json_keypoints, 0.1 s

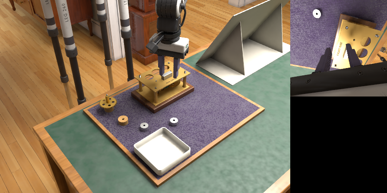R 781 -63 140, 1 0 -100, -85 -52 -1, 36. Base. Camera 1427 -560 697, -66 41 -63, 56 83 -4
{"arm": {"points": [780.6, -63.6, 259.8, 805.3, -48.7, 139.9, 757.4, -78.2, 139.6]}, "base": [0.0, 0.0, 0.000]}

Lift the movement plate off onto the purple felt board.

{"arm": {"points": [757.8, -51.2, 267.8, 785.2, -45.7, 147.7, 730.0, -56.1, 147.8]}}
